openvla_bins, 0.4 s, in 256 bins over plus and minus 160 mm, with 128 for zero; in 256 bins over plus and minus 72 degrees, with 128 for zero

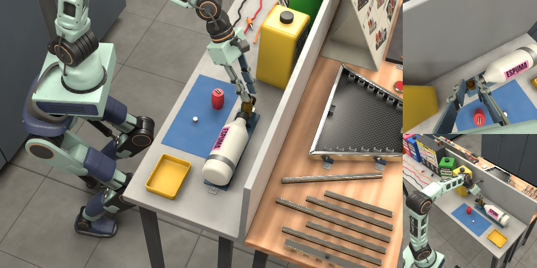R 131 -122 1505, 40 75 53, -58 65 -49, 26. Base. Camera 1278, -1 -60 -80

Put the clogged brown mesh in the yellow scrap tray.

128 128 128 128 128 128 0 128 128 128
